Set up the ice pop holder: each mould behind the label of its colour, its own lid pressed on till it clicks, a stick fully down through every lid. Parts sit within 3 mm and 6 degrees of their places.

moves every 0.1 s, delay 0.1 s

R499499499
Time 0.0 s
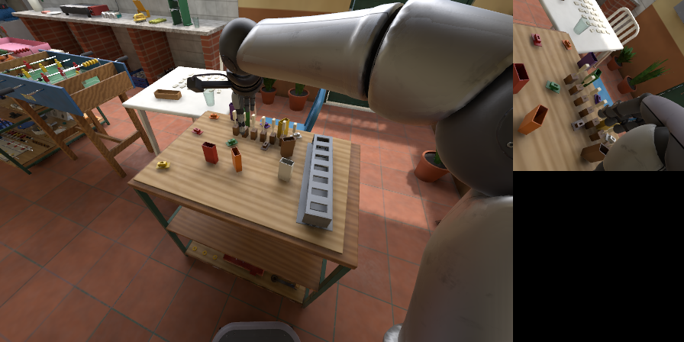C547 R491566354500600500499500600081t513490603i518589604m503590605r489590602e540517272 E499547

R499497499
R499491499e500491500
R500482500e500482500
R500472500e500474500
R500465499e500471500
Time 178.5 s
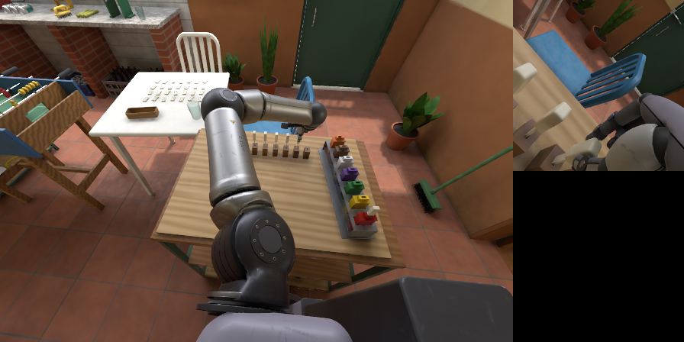C552 R542631394500600500512500599007t513524604i513550605m506537562r492534555e481562337 E415552

R499497499t501517494i502485494
R499486499i502485494m500500497r500500498
R499472498t502516495m500500497r500500498
R502454495500502500500r500500498
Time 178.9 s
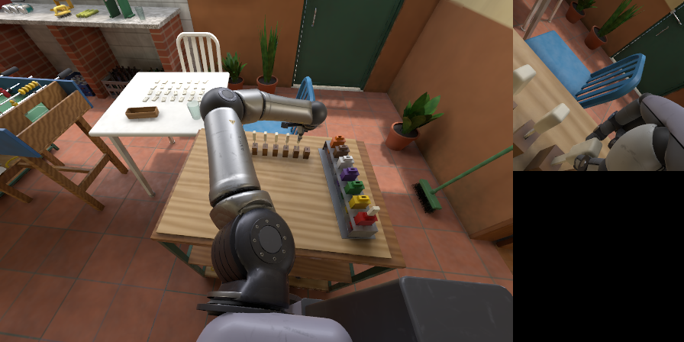C552 R542628394500600500512500599006t512525604i514549605m506537558r492534552e480561336 E415552

R505443489499506500500t503517495m500500497r500500498
R512445477499512500500
R518455466500518500500m500500498r500500498
R522467460500522500500
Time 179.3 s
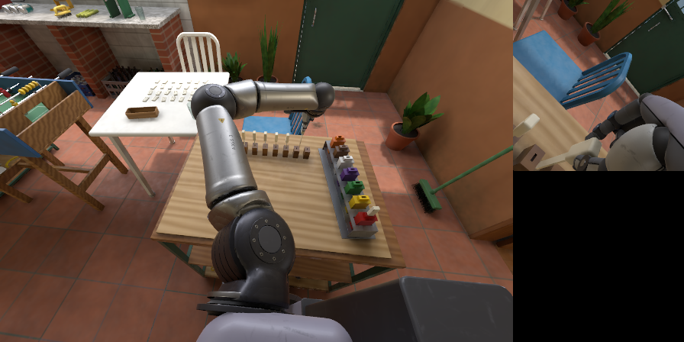C552 R545612388500600500522500598006t512525604i514549605m506537555r492534550e476558335 E415552

R523476458500525500500m500501498r500501498
R524481458500526500500
R524484459500527500500
R523485459500527500500
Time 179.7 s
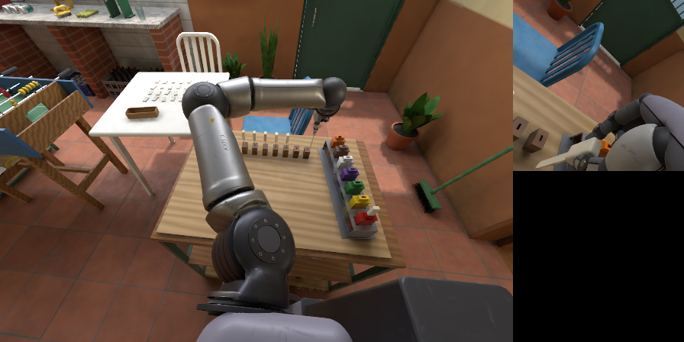C552 R553605376500600500547500588006t512525604i514549605m506538553r492535548e473557333 E415552

R523486459500527500500t503517494r499501499
R523486458500526500500
R524487458500526500500
R524488458500527500500
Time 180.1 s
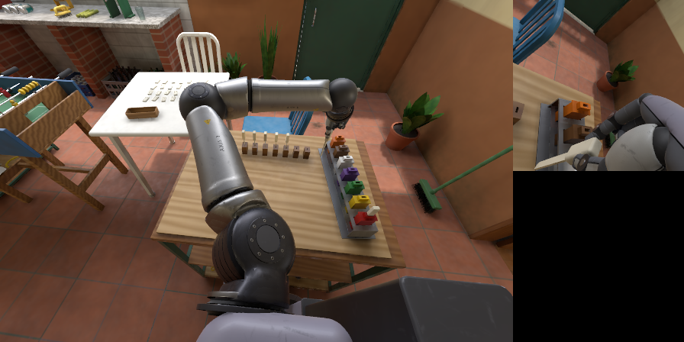C552 R560601363500600501570500571005t513526604i514549605m506538553r491536547e473557333 E415552

R524489458500527500500
R524489458500527500500
R523489458500527500500
R524490457500527500500
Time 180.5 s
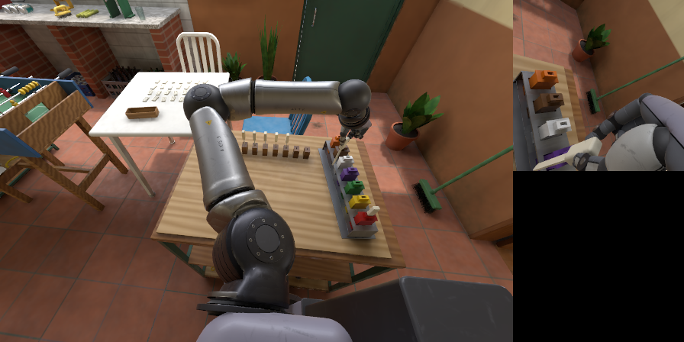C552 R568598351499600501588500548005t514526604i514549605m506538553r491536547e475558334 E415552

R524491457500527500500
R524493457500527500500
R524494457500526500500
R524498456500524500500
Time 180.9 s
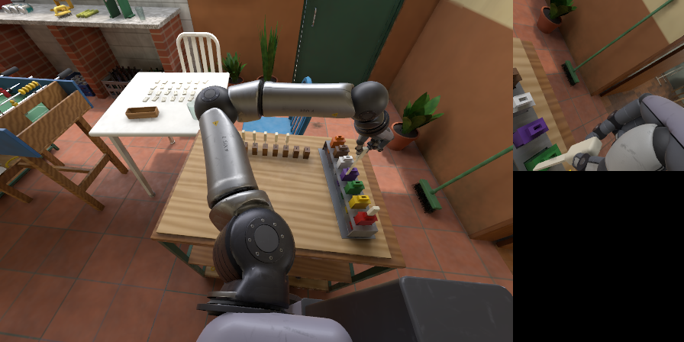C552 R576596338499600501598500521006t514525604i514550605m506538553r491536547e480561336 E415552

R524503456500521500500
R520511464500517500500
R514516475500512500500
R507514486
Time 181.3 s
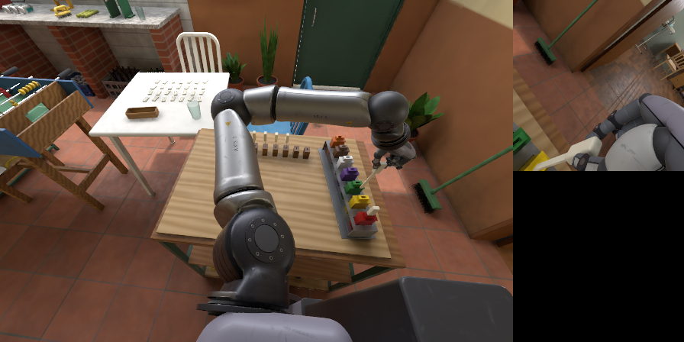C552 R582598326499600502600501501006t514525604i514550605m506538553r491536547e487563338 E415552

hold
hold
hold
hold
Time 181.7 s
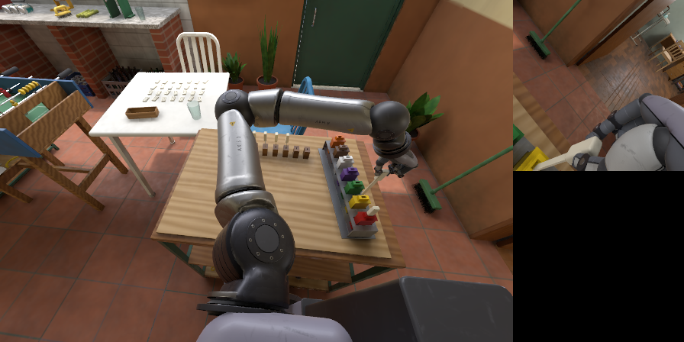C552 R583601325499600501600501499006t514525604i514550605m506538553r491536547e488563339 E415552

hold
R499502499499502496500
R499505499499503494500
R499508499499502494500
R499509499
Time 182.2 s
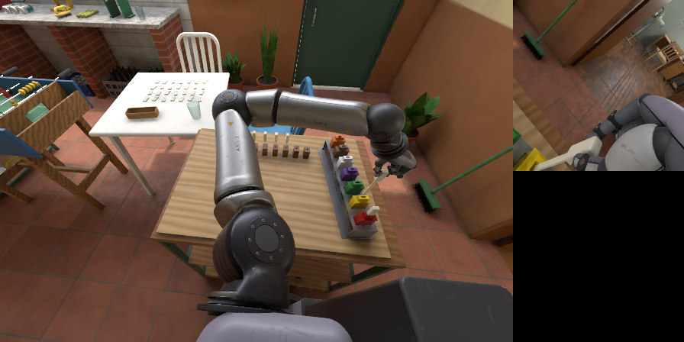C552 R583602325504600500600496497006t514525604i514550605m506538553r491536547e486563338 E415552

R499510499
R500511499
R499514499
R499518499
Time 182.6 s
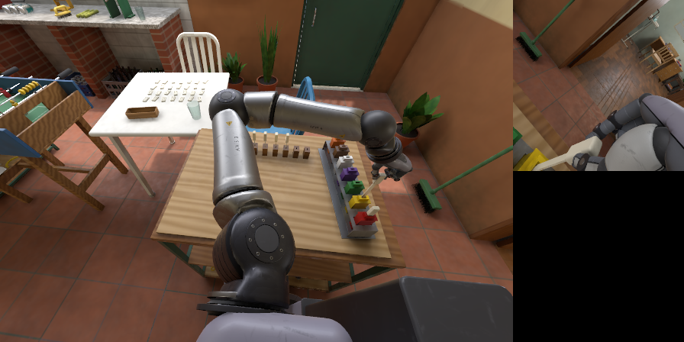C552 R583606325505600500600495496006t514525604i514550605m506538553r491536547e485563338 E415552

R499524499
R499530499
R499534498
R499534498
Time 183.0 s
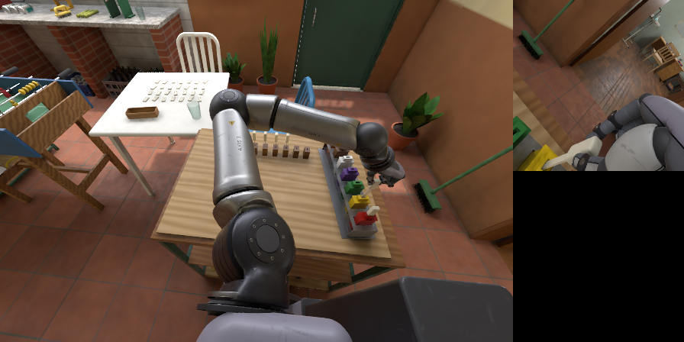C552 R583614325505600500600495497006t514525604i514550605m506538553r491536547e486563338 E415552

R499529498
R499523499
R499516499
R499511499
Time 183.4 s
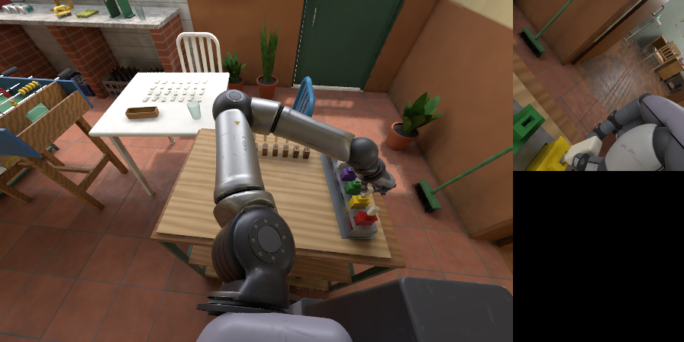C552 R583623324505600500600495496006t514525604i514550605m506538553r491536547e487564338 E415552

hold
hold
hold
hold
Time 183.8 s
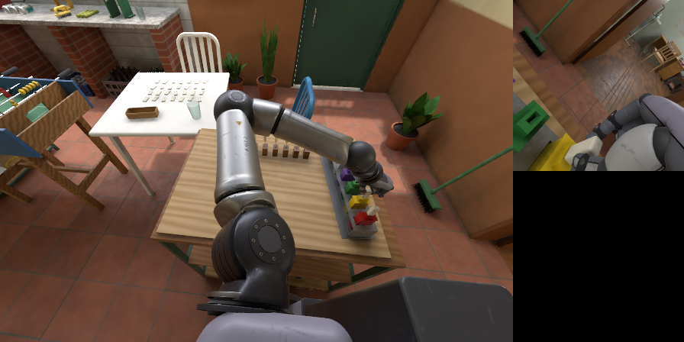C552 R584624324505600500600495496006t514525604i514550605m506538553r491536547e487564339 E415552

R499499500t501508498i501492497
Rt501500500i500499500
Rt500499500i500501500
R499496499t500498500i500503500
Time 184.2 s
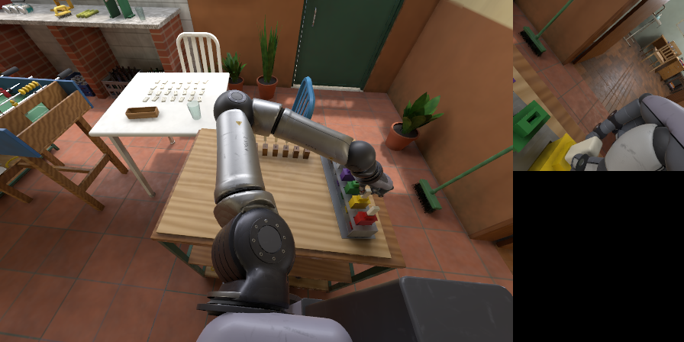C552 R583624325505600500600495496009t514523604i514551606m506538553r491536547e487564339 E415552

R499486499t500497500i500504500
R497474502500499500500t500495500i500507500m500499502r500499502
R488468514500494500500t499497500i499506500m500499506r500498505
R478468527500488500500t499499500m500499506r501498505
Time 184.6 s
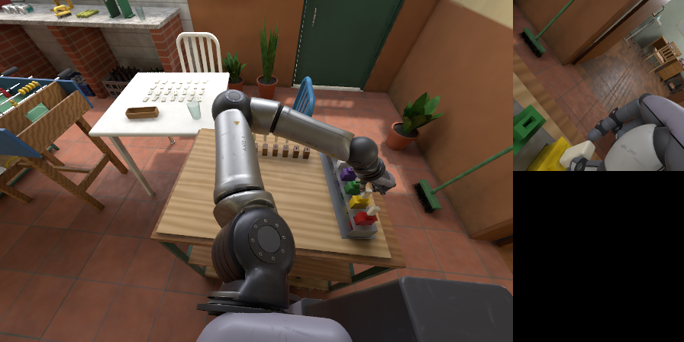C552 R583618326505600500600495498015t514519604i514558606m506537555r491535549e485563338 E415552

R471475536500482500500i499501500m499500505r501499505
R469483539500478500500t499500500i499501500m499500504r500500504
R469491539500475501500m500500502r500500503
R470495539500474501500m500500502
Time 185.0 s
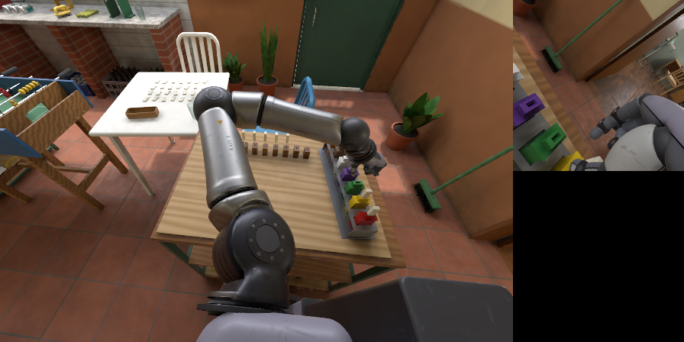C552 R574612337505600501598495519016t513519604i513560606m505536561r492534555e476560335 E415552

R470497539500474501500
R469498539500474501500
R469499539500474501500
R470500538500474501500
